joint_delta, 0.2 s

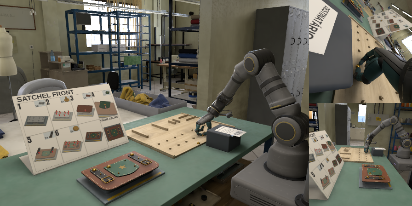R joints 6 28 -22 109 62 61 -125, 462 -52 9, 3 6 -100, 50 86 7, 4, tips 14 26 90, 16 48 91, 5 37 56. Torso joints 505. Base. Camera -171 876 450, 70 -67 -24, -69 -72 -1

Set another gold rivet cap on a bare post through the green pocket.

R499498500501499500501496t500504498i500497499m500501498
